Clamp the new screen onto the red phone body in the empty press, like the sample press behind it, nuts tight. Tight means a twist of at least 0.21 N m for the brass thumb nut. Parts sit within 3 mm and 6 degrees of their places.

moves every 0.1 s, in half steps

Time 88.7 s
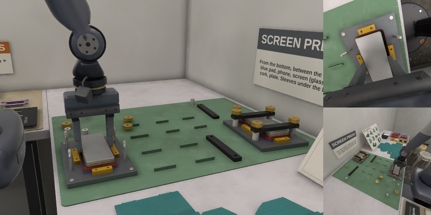C518 R463576401500600500407500462058e437437394

hold
R500500500
hold
R500500500500500500510
R500500500500500500506
hold
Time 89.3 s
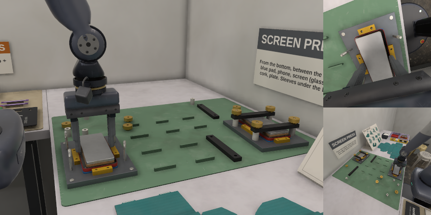C518 R463576401500600500407500462064e437437394

hold
hold
hold
R490486516
R480472538500500500463
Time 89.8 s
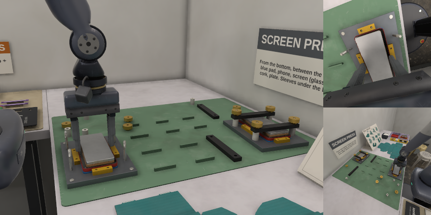C518 R462575403500600500407500463063e436436395

R469472567
R462482587
R457488593
R457494591
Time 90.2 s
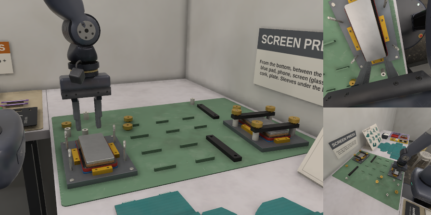C518 R454570420500600499407500462032e426434402

R467506569
R480516544
R490514522
hold
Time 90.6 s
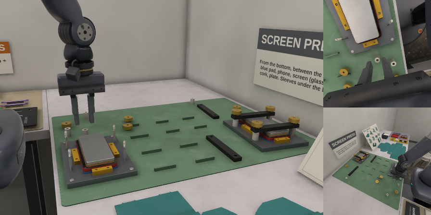C518 R449573431500600499407500462026e426436409

R500500500503500500500
hold
hold
R500514500
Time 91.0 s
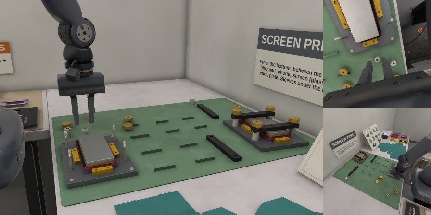C518 R449573431500600500407500462026e426436409

R501528502
R501532502
R500528500
R499516498
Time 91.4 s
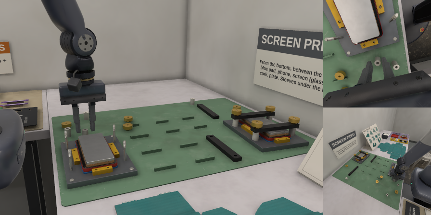C518 R449579432500600500407500462026e431440414

R499504498
hold
R499500498500500500486
hold
